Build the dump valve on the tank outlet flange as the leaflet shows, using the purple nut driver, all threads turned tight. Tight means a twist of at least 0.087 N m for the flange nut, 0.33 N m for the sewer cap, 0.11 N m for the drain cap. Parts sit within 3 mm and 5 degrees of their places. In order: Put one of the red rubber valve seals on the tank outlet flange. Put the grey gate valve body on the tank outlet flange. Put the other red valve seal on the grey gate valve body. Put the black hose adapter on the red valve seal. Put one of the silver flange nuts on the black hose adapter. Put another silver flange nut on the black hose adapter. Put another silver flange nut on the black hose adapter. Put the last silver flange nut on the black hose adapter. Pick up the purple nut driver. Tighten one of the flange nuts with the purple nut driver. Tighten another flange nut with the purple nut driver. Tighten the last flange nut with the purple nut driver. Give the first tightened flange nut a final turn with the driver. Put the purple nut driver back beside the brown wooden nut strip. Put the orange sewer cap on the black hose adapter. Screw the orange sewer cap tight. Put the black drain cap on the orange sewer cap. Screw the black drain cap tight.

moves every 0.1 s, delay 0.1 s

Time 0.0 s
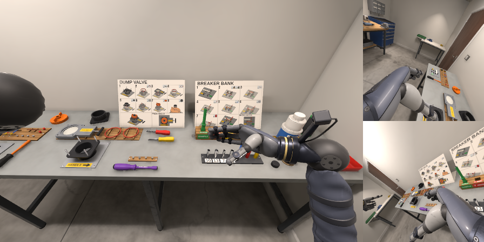C537 R527570315404521481481505598096t515488623i521606624m504606625r487607622l472604602e596625258 L399546316460554574588500547096t515512623i521394624m504394625r487393622l472396602e390494241 E500537

hold
R500498500 L500498500
R500495500e500495500 L500494500e500495500
R500490500e500489499 L500489500e500488500
R500484499e500483498 L500484500e500483501
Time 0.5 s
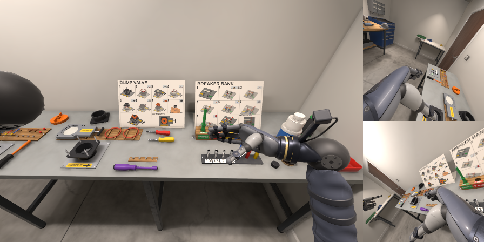C537 R527569315404521481481505598096t515488623i521606624m504606625r487607622l472604602e596626258 L399546316460554574588500547096t515512623i521394624m504394625r487393622l472396602e391495240 E500537

R500479499e500480500 L500480499e500480500
R500475500e501477503 L500475499e500478498
R500473500e502476505 L500473500e500478497
R500476500e501477503 L500476500e500479499
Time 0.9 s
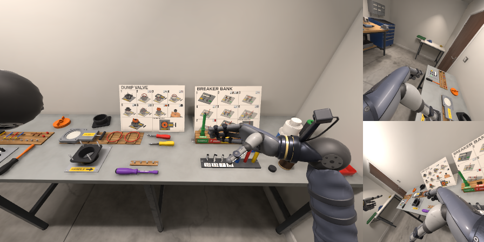C537 R527568315404521481481505598096t515488623i521606624m504606625r487607622l472604602e596626259 L399545316460554574588500547096t515512623i521394624m504394625r487393622l472396602e391495240 E500537

R500478500e500479501 L500479500e500479500
R500479500e500479500 L500479500e500479500
R500480500e499480499 L500480500e500479501
R500480500e499480499 L500480500e500479501
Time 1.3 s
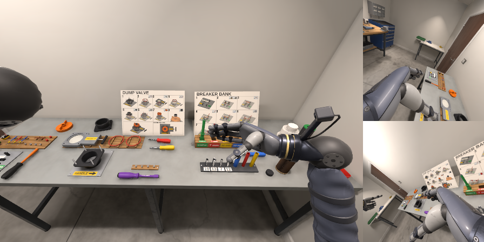C537 R527568315404521481481505598096t515488623i521606624m504606625r487607622l472604602e597624259 L399544316460554574588500547096t515512623i521394624m504394625r487393622l472396602e391494240 E500537

R500479500e500479500 L500479500e500479500
R500479500e500479500 L500479500e500479500
R500479500e500479500 L500479500e500479500
R500479500e500479500 L500479500e500479500
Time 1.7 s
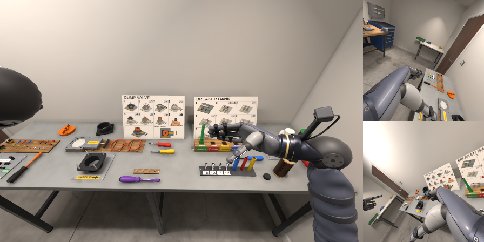C537 R527568315404521481481505598096t515488623i521606624m504606625r487607622l472604602e597626259 L399544316460554574588500547096t515512623i521394624m504394625r487393622l472396602e391495240 E500537

R500479500e500479500 L500479500e500479500
R500479500e500479499 L500479500e500479500
R500479500e500479500 L500479500e500479500
R500480499e500480499 L500480499e500479500
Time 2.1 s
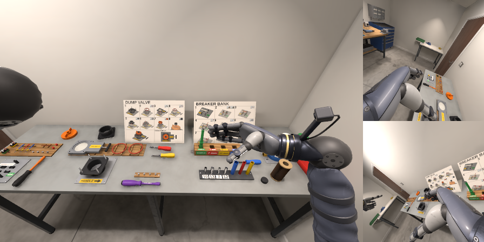C537 R527568315404521481481505598096t515488623i521606624m504606625r487607622l472604602e597626259 L399544316460554574588500547096t515512623i521394624m504394625r487393622l472396602e391495240 E500537

R500480499e500480499 L500480499e500479500
R500480500e499480499 L500480500e500479501
R500480500e499480499 L500480500e500479501
R500482500e499481497 L500482500e500479502
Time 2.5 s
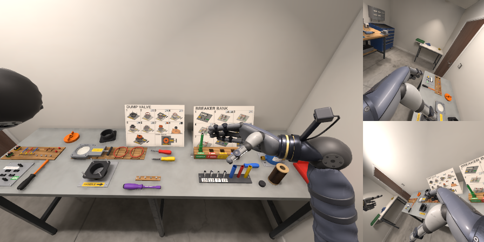C537 R527568315404521481481505598096t515488623i521606624m504606625r487607622l472604602e596626259 L399545316460554574588500547096t515512623i521394624m504394625r487393622l472396602e391495240 E500537

R500486500e499484495 L500486500e500481503
R500492500e499490496 L500492500e500489503
hold
hold
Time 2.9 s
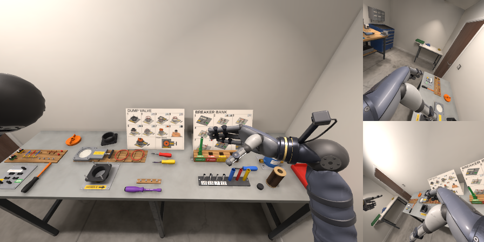C537 R527570315404521481481505598096t515488623i521606624m504606625r487607622l472604602e596626258 L399546316460554574588500547096t515512623i521394624m504394625r487393622l472396602e390494241 E500537

hold
B500500503
B500500509
B500500517
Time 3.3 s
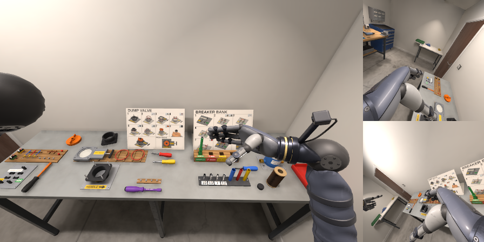C537 R527570315404521481481505598096t515488623i521606624m504606625r487607622l472604602e596625257 L399546316460554574588500547096t515512623i521394624m504394625r487393622l472396602e390494241 E500537

B500500525
B500500533
L499500499 B500500540
R499500500 L499500499 B500500547
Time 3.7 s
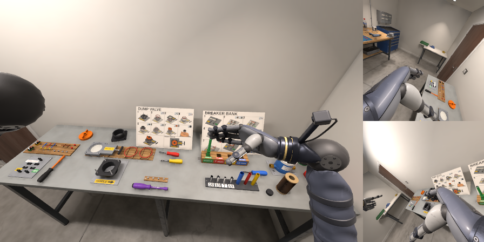C537 R527570315404521481481505598096t515488623i521606624m504606625r487607622l472604602e596625256 L399546316460554574588500547096t515512623i521394624m504394625r487393622l472396602e391494242 E500537

R499500500 L499500499 B500500553
B500500559
B500500564
B500500569
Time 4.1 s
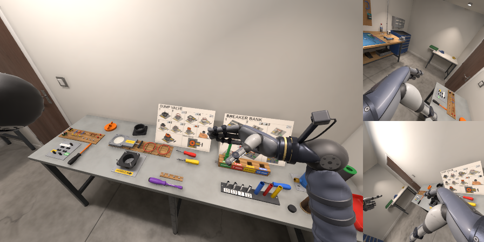C537 R526570315404521481481505598096t515488623i521606624m504606625r487607622l472604602e597625255 L399546316460554574588500547096t515512623i521394624m504394625r487393622l472396602e391495243 E500537

L499500499 B500500574
B500500578
R499499499 B500500580
B500500582
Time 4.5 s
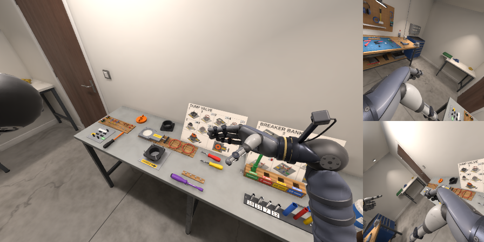C537 R526570315404521480481505598096t515488623i521606624m504606625r487607622l472604602e596625258 L399546316460554574588500547096t515512623i521394624m504394625r487393622l472396602e390495240 E500537

B500500584
R500500500 B500500586
B500500586
B500500585
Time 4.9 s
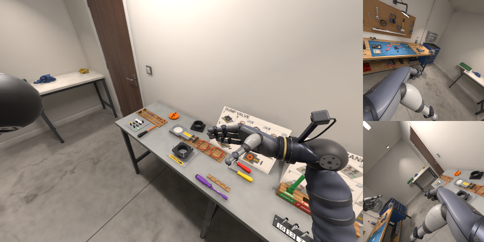C537 R526570315404521480481505598096t515488623i521606624m504606625r487607622l472604602e597625255 L399546316460554574588500547096t515512623i521394624m504394625r487393622l472396602e391495244 E500537

B500500584
B500500582
B500500579
B500500575
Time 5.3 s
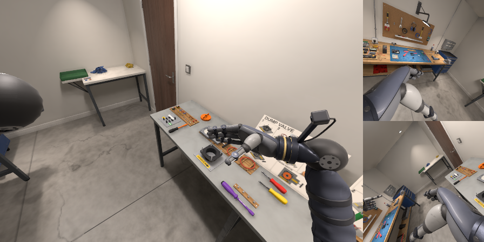C537 R526570315404521480481505598096t515488623i521606624m504606625r487607622l472604602e597625255 L399546316460554574588500547096t515512623i521394624m504394625r487393622l472396602e391495243 E500537

B500500571
B500500567
B500500562
B500500556
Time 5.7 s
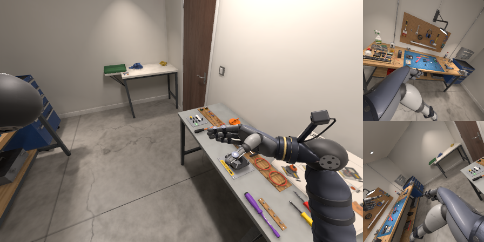C537 R526570315404521480481505598096t515488623i521606624m504606625r487607622l472604602e596625258 L399546316460554574588500547096t515512623i521394624m504394625r487393622l472396602e390495240 E500537

L501499500 B500500549
R502500500 B500500542
B500500535
B500500528
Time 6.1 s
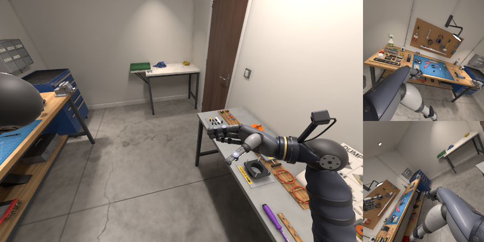C537 R527570315404521481481505598096t515488623i521606624m504606625r487607622l472604602e597625257 L399546316460554574588500547096t515512623i521394624m504394625r487393622l472396602e391495242 E500537

L501500501 B500500521
B500500513
R501500499 L501500501
B503500501
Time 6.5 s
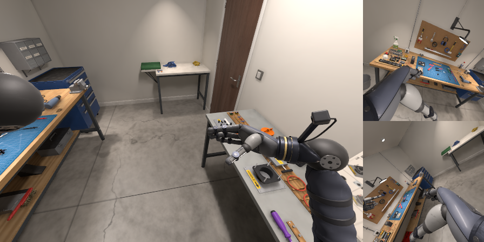C537 R527570315404521481481505598096t515488623i521606624m504606625r487607622l472604602e596625258 L399546316460554574588500547096t515512623i521394624m504394625r487393622l472396602e391494241 E500537

B509500499
B516500499
B523500500
B529500500
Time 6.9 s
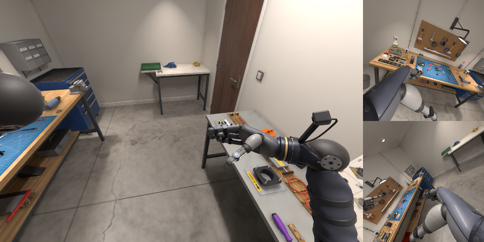C537 R527570315404521481481505598096t515488623i521606624m504606625r487607622l472604602e596626259 L399546316460554574588500547096t515512623i521394624m504394625r487393622l472396602e390495242 E500537

B535500500
B541500500
B546500500
B551500500
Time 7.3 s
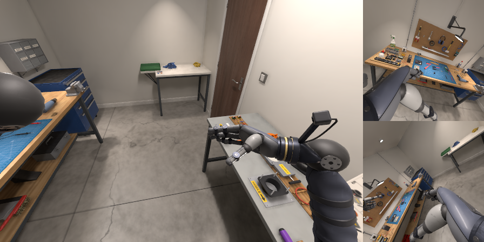C537 R527570315404521481481505598096t515488623i521606624m504606625r487607622l472604602e596625256 L399546316460554574588500547096t515512623i521394624m504394625r487393622l472396602e390494239 E500537

B556500501
B560500501
B564500501
B567500500
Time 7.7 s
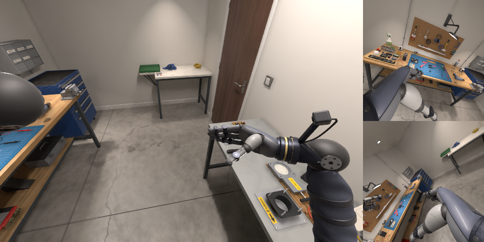C537 R527570315404521481481505598096t515488623i521606624m504606625r487607622l472604602e596625254 L399546316460554574588500547096t515512623i521394624m504394625r487393622l472396602e390494238 E500537

R500500501 B570500500
B572500500
B574500501
B574500501
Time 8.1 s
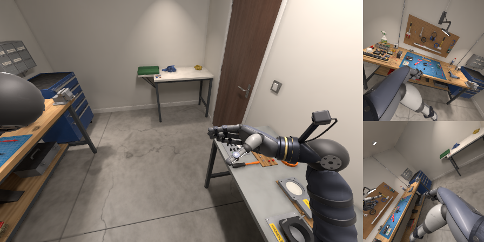C537 R527570315404521481481505598096t515488623i521606624m504606625r487607622l472604602e596625258 L399546316460554574588500547096t515512623i521394624m504394625r487393622l472396602e390494241 E500537

B574500501
B574500500
B574500500
B572500501
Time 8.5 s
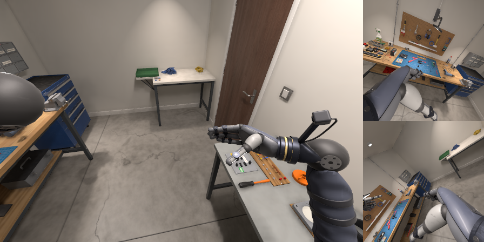C537 R527570315404521481481505598096t515488623i521606624m504606625r487607622l472604602e596625254 L399546316460554574588500547096t515512623i521394624m504394625r487393622l472396602e390494237 E500537

B569500501
B566500500
B564500500
B560500501
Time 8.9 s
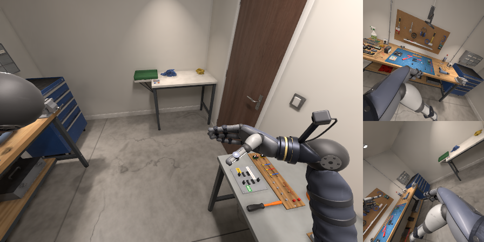C537 R527570315404521480481505598096t515488623i521606624m504606625r487607622l472604602e596625254 L399546316460554574588500547096t515512623i521394624m504394625r487393622l472396602e390494237 E500537

B555500501
B550500500
B546500500
B540500500
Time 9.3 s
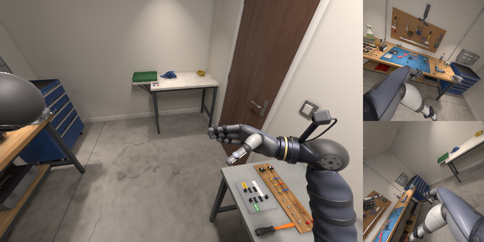C537 R527570315404521480481505598096t515488623i521606624m504606625r487607622l472604602e596625255 L399546316460554574588500547096t515512623i521394624m504394625r487393622l472396602e390494237 E500537

B534500500
B528500500
B521500500
B515500500
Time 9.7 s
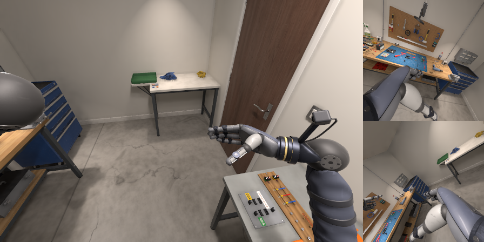C537 R527570315404521480481505598096t515488623i521606624m504606625r487607622l472604602e596625256 L399546316460554574588500547096t515512623i521394624m504394625r487393622l472396602e390494239 E500537

B508500500
B503500499
B500500494
B500500487
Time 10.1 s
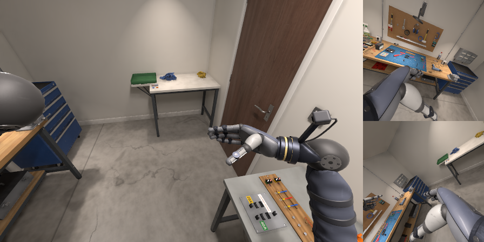C537 R527570315404521480481505598096t515488623i521606624m504606625r487607622l472604602e596625257 L399546316460554574588500547096t515512623i521394624m504394625r487393622l472396602e390494240 E500537

B499500478
L502500502 B500500471
R502500501 B500500463
B500500457
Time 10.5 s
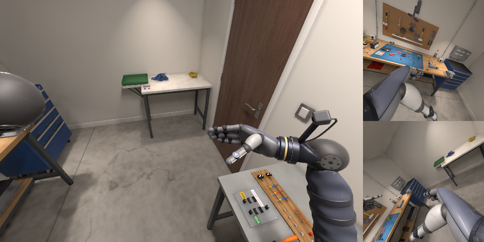C537 R527570315404521481481505598096t515488623i521606624m504606625r487607622l472604602e596625258 L399546316460554574588500547096t515512623i521394624m504394625r487393622l472396602e391494241 E500537

B500500450
B500500445
B500500439
L501500501 B500500434
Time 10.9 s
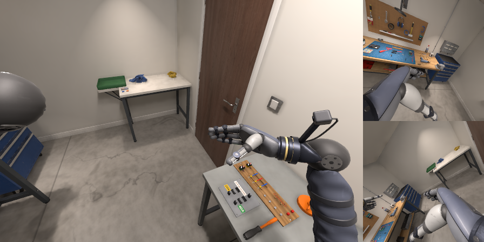C537 R527570315404521481481505598096t515488623i521606624m504606625r487607622l472604602e596625258 L399546316460554574588500547096t515512623i521394624m504394625r487393622l472396602e391494241 E500537

R501500500 L501500501 B500500429
B500500425
B500500422
B500500419
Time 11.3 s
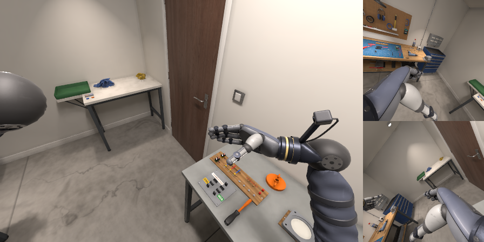C537 R527570315404521481481505598096t515488623i521606624m504606625r487607622l472604602e595625260 L400546316460554574588500547096t515512623i521394624m504394625r487393622l472396602e390494238 E500537

B500500417
B500500415
B500500414
B500500414
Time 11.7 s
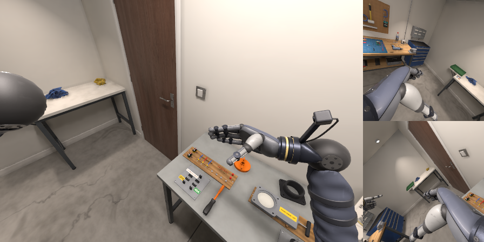C537 R527570315404521481481505598096t515488623i521606624m504606625r487607622l472604602e595625261 L400546316460554574588500547096t515512623i521394624m504394625r487393622l472396602e390494238 E500537

B500500415
B500500416
R500500499 B500500418
B500500421
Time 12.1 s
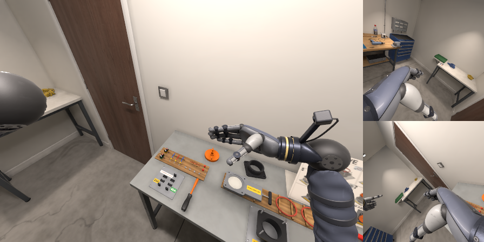C537 R527570315404521481481505598096t515488623i521606624m504606625r487607622l472604602e595625260 L400546316460554574588500547096t515512623i521394624m504394625r487393622l472396602e390494238 E500537

B500500425
B500500429
B500500433
B500500438
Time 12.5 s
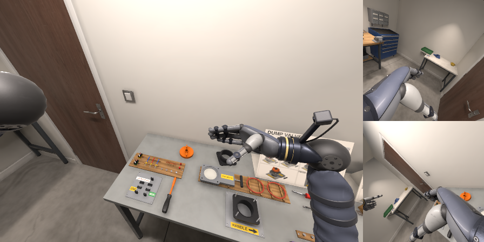C537 R527570315404521481481505598096t515488623i521606624m504606625r487607622l472604602e596625257 L400546316460554574588500547096t515512623i521394624m504394625r487393622l472396602e391494241 E500537

B500500444
B500500450
R499500500 B500500456
L499500499 B500500463
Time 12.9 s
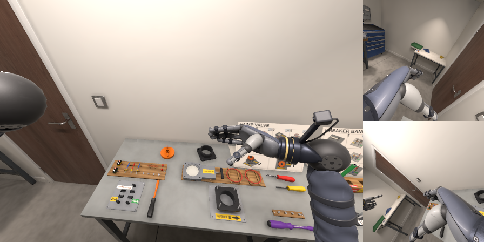C537 R527570315404521481481505598096t515488623i521606624m504606625r487607622l472604602e595625259 L399546316460554574588500547096t515512623i521394624m504394625r487393622l472396602e390494239 E500537

B500500470
B500500478
L499500499 B500500485
R498500500
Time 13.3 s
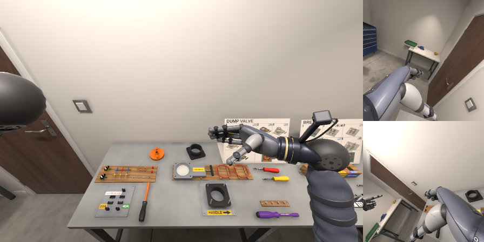C537 R527570315404521481481505598096t515488623i521606624m504606625r487607622l472604602e596625258 L399546316460554574588500547096t515512623i521394624m504394625r487393622l472396602e390494240 E500537

L499500499
hold
hold
hold
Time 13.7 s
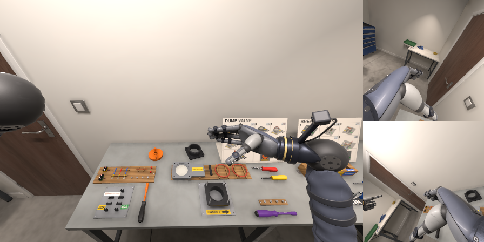C537 R527570315404521481481505598096t515488623i521606624m504606625r487607622l472604602e596625258 L399546316460554574588500547096t515512623i521394624m504394625r487393622l472396602e391494241 E500537

hold
E496504
E477521
E448547
E424569
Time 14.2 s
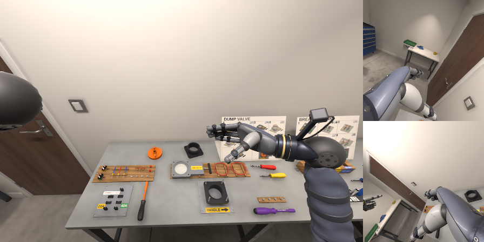C538 R525569316405521478479505598096t515488623i521606624m504606625r487607622l472604602e595625260 L397546314458554573587500549096t515512623i521394624m504394625r487393622l472396602e390494238 E499538

E419574
E437558
hold
hold
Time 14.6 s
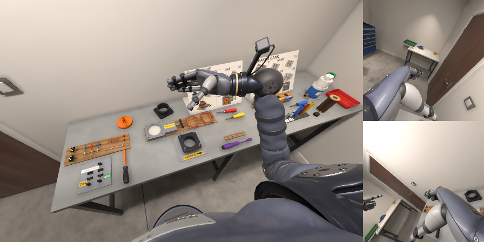C553 R500564322414521453453505588096t515488623i521606624m504606625r487607622l472604602e583620288 L378541285440554559570500571096t515512623i521394624m504394625r487393622l472396602e392489211 E483553

hold
hold
hold
hold
hold
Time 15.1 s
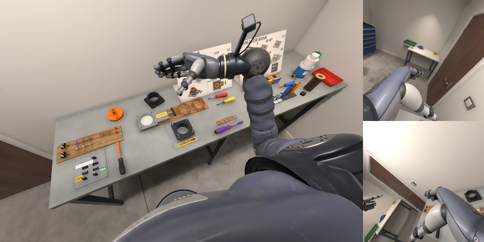C557 R492563323418521446446505584096t515488623i521606624m504606625r487607622l472604602e578618296 L374539276435554554564500577096t515512623i521394624m504394625r487393622l472396602e394487203 E478557

hold
R499498499498500501500
R498496498494500502500e502499500
R497494498491499504500e505498500
R497493498487499505500e507498499
R496491497483498507500e507498499
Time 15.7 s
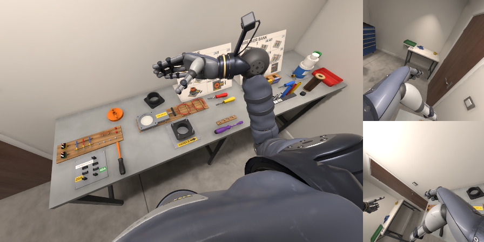C557 R491561322418514444445510583096t515488623i521606624m504606625r487607622l472604602e579618296 L374539276435554554564500577096t515512623i521394624m504394625r487393622l472396602e394487203 E478557

R496488497479498508500e508497499
R496487499475498509500e509496499
R496486501470497509500e511495498
R497486503466496510500e512495498
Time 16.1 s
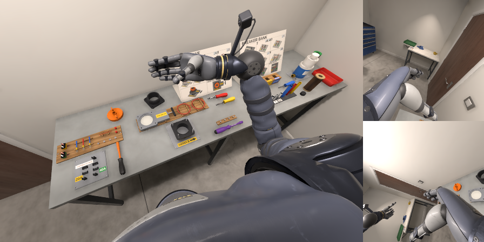C557 R490556321419492442441524577096t515488623i521606624m504606625r487607622l472604602e582617295 L374539276435554554564500577096t515512623i521394624m504394625r487393622l472396602e394487203 E478557

R498486506462496510500e513494498
R499487510458496510500e514494498
R500490515454495510500e514493498
R500495520451495511500e515492498
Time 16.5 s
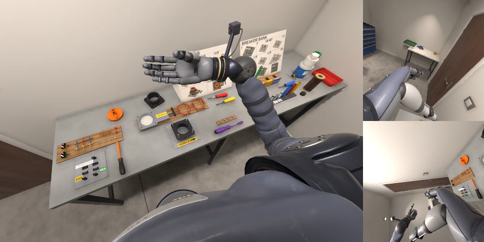C557 R489548324428446456431553549096t515488623i521606624m504606625r487607622l472604602e588614295 L374539276435554554564500577096t515512623i521394624m504394625r487393622l472396602e394487203 E478557

R501500525448495511500e516491497
R503506530445495510500e516490497
R504513534443495511500e516489498
R504522536441496512500
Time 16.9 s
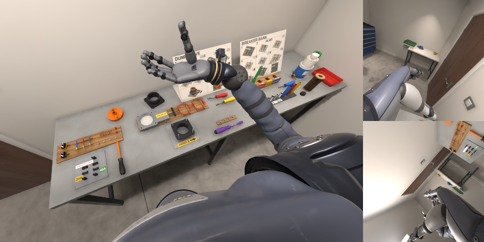C557 R490546337441419505419559498096t515488623i521606624m504606625r487607622l472604602e594610294 L374539276435554554564500577096t515512623i521394624m504394625r487393622l472396602e394487203 E478557

R506531537440497512500
R508539537440498513500
R510547535441501514500
R512553531441504515500
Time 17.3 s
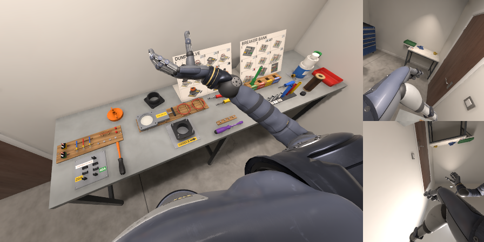C557 R492557353452437561413527459096t515488623i521606624m504606625r487607622l472604602e601605293 L374539276435554554564500577096t515512623i521394624m504394625r487393622l472396602e394487203 E478557

R515558526443506515500e515486498
R518561521445509515500e514485499
R522562516448512515500e513486499
R525563511452515515500e512486499
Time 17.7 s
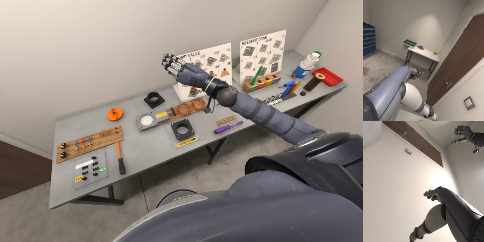C557 R500586368468506594411465472096t515488623i521606624m504606625r487607622l472604602e607600292 L374539276435554554564500577096t515512623i521394624m504394625r487393622l472396602e394487203 E478557

R527561506456517514500e511486499
R528557501460519513500e510487499
R529553497464520512500e509488500
R529548495468520510500e508488500
